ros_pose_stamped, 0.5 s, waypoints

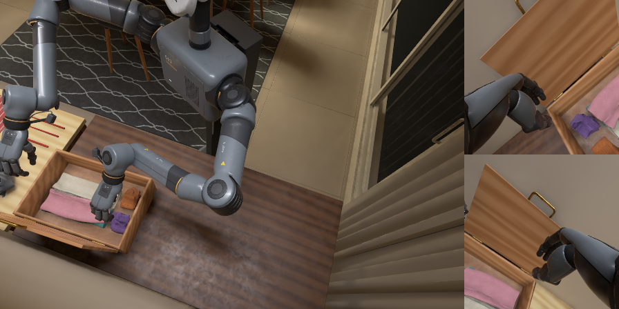R 670 -122 1195, 17 8 -98, 86 48 18, 25, tips 17 26 124, 25 68 124, 6 69 125, -14 68 121. L 564 107 1089, 6 3 -100, -93 -37 -7, 35, tips 17 -21 124, 26 -73 124, 6 -72 124, -15 -72 121. Base. Camera 512 554 2074, -36 -28 -89, -72 69 8
right_pose: {position: {x: 0.6700, y: -0.1215, z: 1.1945}, orientation: {x: 0.503, y: 0.860, z: 0.077, w: 0.051}}
right_gripper: {position: 0.0251}
right_thumb: {thumb_x: 0.0171, thumb_y: 0.0265, thumb_z: 0.1239}
right_index: {index_x: 0.0254, index_y: 0.0675, index_z: 0.1245}
right_middle: {middle_x: 0.0056, middle_y: 0.0686, middle_z: 0.1247}
right_ring: {ring_x: -0.0145, ring_y: 0.0681, ring_z: 0.1209}
left_pose: {position: {x: 0.5640, y: 0.1073, z: 1.0894}, orientation: {x: -0.827, y: 0.562, z: -0.018, w: 0.029}}
left_gripper: {position: 0.0345}
left_thumb: {thumb_x: 0.0171, thumb_y: -0.0215, thumb_z: 0.1236}
left_index: {index_x: 0.0259, index_y: -0.0726, index_z: 0.1243}
left_middle: {middle_x: 0.0056, middle_y: -0.0724, middle_z: 0.1243}
left_ring: {ring_x: -0.0148, ring_y: -0.0722, ring_z: 0.1211}
base: {forward: 0.0000, left: 0.0000, turn_left: 0.000}

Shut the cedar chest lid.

right_pose: {position: {x: 0.6793, y: -0.0650, z: 1.2689}, orientation: {x: 0.499, y: 0.855, z: 0.121, w: 0.075}}
right_gripper: {position: 0.0258}
right_thumb: {thumb_x: 0.0171, thumb_y: 0.0258, thumb_z: 0.1242}
right_index: {index_x: 0.0255, index_y: 0.0678, index_z: 0.1245}
right_middle: {middle_x: 0.0056, middle_y: 0.0686, middle_z: 0.1244}
right_ring: {ring_x: -0.0146, ring_y: 0.0680, ring_z: 0.1209}
left_pose: {position: {x: 0.5436, y: 0.1901, z: 1.0846}, orientation: {x: -0.787, y: 0.615, z: -0.027, w: 0.037}}
left_gripper: {position: 0.0344}
left_thumb: {thumb_x: 0.0172, thumb_y: -0.0212, thumb_z: 0.1236}
left_index: {index_x: 0.0255, index_y: -0.0724, index_z: 0.1243}
left_middle: {middle_x: 0.0056, middle_y: -0.0725, middle_z: 0.1242}
left_ring: {ring_x: -0.0144, ring_y: -0.0720, ring_z: 0.1210}
